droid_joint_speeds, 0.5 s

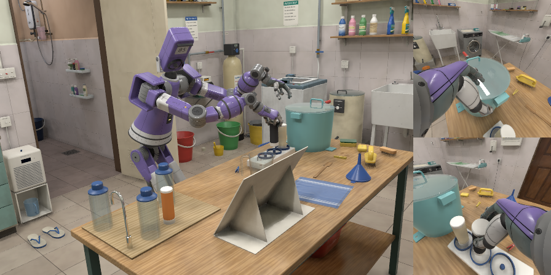R joints 88 1 -57 65 42 -59 60, 641 152 212, -3 53 -85, 100 6 0, 40, tips 15 18 124, 23 73 125, 6 74 125, -10 43 56. L joints 76 41 -19 96 24 -94 84, 637 347 330, 50 -28 -82, -48 -88 0, 64, tips 15 -7 125, 24 -86 126, 6 -86 126, -10 -40 66. Torso joints 458. Base. Camera 1333 -1782 742, -48 83 -28, 87 49 -5

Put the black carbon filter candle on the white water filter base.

[-0.08, 0.00, -0.02, -0.04, -0.05, 0.08, -0.03, 0.73, 0.000, 0.000, 0.000, 0.000, 0.000, 0.000, 0.000, 0.000, 0.000, 0.000, 0.000, 0.000, 0.00, 0.00, 0.00, 0.00, 0.00, 0.00, 0.00, 0.33, 0.000, 0.000, 0.000, 0.000, 0.000, 0.000, 0.000, 0.000, 0.000, 0.000, 0.000, 0.000, 0.000, 0.000, 0.000, 0.000]
